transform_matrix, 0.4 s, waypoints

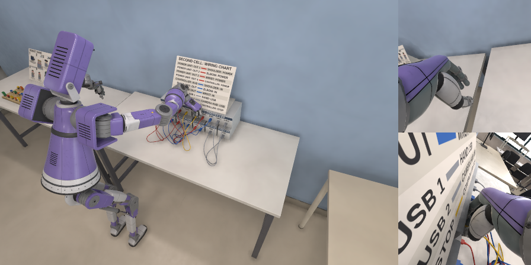R 621 -375 126, 10 -1 -99, -8 -100 0, 5, tips 6 33 123, 22 51 124, 5 54 124, -10 43 56. L 470 310 194, 8 -6 -99, -78 -62 -2, 25, tips 15 -27 125, 23 -67 126, 6 -67 125, -10 -40 66. Base. Camera -441 -940 1113, 64 33 -69, 44 -90 -3
right matrix: 0.991 -0.080 0.103 0.621 -0.079 -0.997 -0.013 -0.375 0.103 0.005 -0.995 0.126; gripper: 0.005; thumb: 0.006 0.033 0.123; index: 0.022 0.051 0.124; middle: 0.005 0.054 0.124; ring: -0.010 0.043 0.056
left matrix: 0.619 -0.781 0.078 0.470 -0.779 -0.624 -0.064 0.310 0.099 -0.021 -0.995 0.194; gripper: 0.025; thumb: 0.015 -0.027 0.125; index: 0.023 -0.067 0.126; middle: 0.006 -0.067 0.125; ring: -0.010 -0.040 0.066
base: 0.000 0.000 0.000

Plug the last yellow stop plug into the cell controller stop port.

right matrix: 0.992 -0.066 0.109 0.632 -0.066 -0.998 -0.007 -0.363 0.109 0.000 -0.994 0.126; gripper: 0.000; thumb: 0.019 0.067 0.108; index: 0.020 0.037 0.118; middle: 0.005 0.041 0.117; ring: -0.010 0.043 0.055
left matrix: 0.619 -0.782 0.074 0.473 -0.779 -0.624 -0.064 0.309 0.096 -0.019 -0.995 0.192; thumb: 0.015 -0.026 0.125
